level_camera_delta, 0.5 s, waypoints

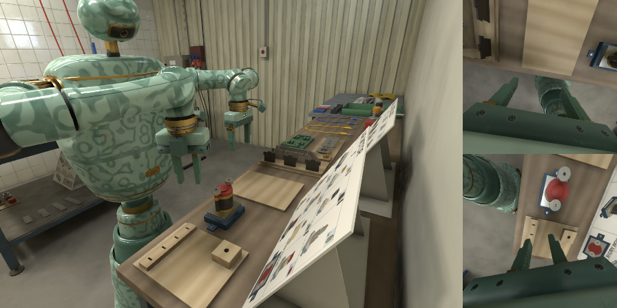R -115 261 494, 1 100 1, 99 -1 -15, 33. L 17 284 793, 0 100 0, -60 0 -80, 84. Base. Camera 433, -2 38 93, 100 5 0

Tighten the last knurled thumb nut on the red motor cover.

R476509481500500501500 L500500500500500500500 B500500500
